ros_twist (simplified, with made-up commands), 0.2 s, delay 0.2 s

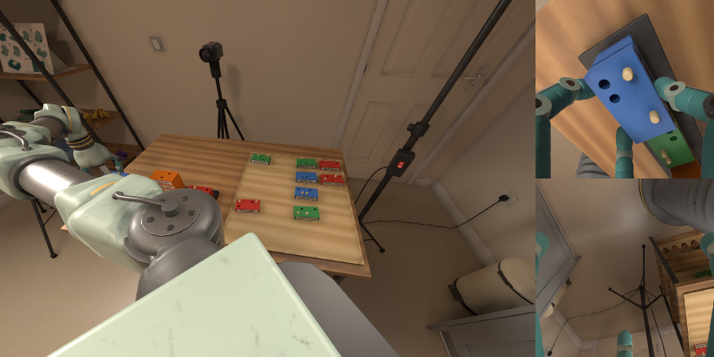R 312 -247 295, 0 0 -100, 0 100 0, 142, tips 0 -82 147, 71 41 147, -71 41 147. L -140 801 95, 0 0 -100, 69 72 -1, 59, tips 0 39 147, 31 -19 147, -31 -19 147. Base. Head 55 45. Camera 68 69 576, 40 58 -71, 82 -57 0

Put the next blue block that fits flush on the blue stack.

right_twist: {linear: {x: 0.000, y: 0.000, z: 0.000}, angular: {x: 0.00, y: 0.00, z: 0.00}}
right_gripper: {position: 0.142}
right_thumb: {thumb_x: 0.000, thumb_y: 0.000, thumb_z: 0.000}
right_index: {index_x: 0.000, index_y: 0.000, index_z: 0.000}
right_middle: {middle_x: 0.000, middle_y: 0.000, middle_z: 0.000}
left_twist: {linear: {x: 0.003, y: 0.000, z: -0.014}, angular: {x: 0.00, y: 0.00, z: 0.00}}
left_gripper: {position: 0.044}
left_thumb: {thumb_x: 0.000, thumb_y: 0.000, thumb_z: 0.000}
left_index: {index_x: 0.000, index_y: 0.000, index_z: 0.000}
left_middle: {middle_x: 0.000, middle_y: 0.000, middle_z: 0.000}
cmd_vel: {linear: {x: 0.000, y: 0.000}, angular: {z: 0.00}}
head: {pan: 0.00, tilt: 0.00}
